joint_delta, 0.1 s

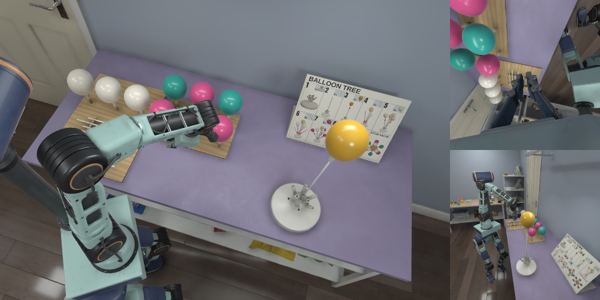R joints -24 5 2 117 29 68 23, 284 264 300, -31 35 -88, -24 -93 -29, 10. Torso joints 377. Base. Camera 244 -297 1225, 19 45 -87, 95 -31 5

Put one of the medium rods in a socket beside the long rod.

R482509522560561450504500
